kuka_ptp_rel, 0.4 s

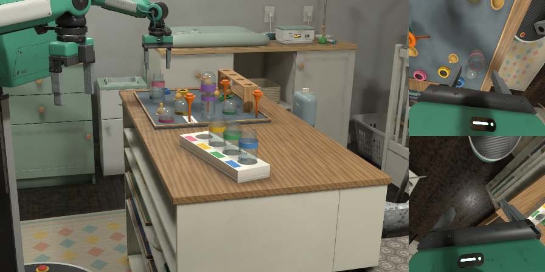R joints 91 64 -81 131 -83 97 -113, 421 -270 1097, 0 0 -100, 0 100 0, 110. L joints 82 127 -95 122 -92 78 -56, 203 635 996, -1 1 -100, -78 -63 0, 72. Torso joints 692. Base. Camera 1116 -1316 1385, -33 90 -30, 94 35 1

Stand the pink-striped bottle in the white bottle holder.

L: PTP_REL {A1 -0.28, A2 -0.75, A3 -2.06, A4 -0.37, A5 -1.11, A6 -2.04, A7 0.47}
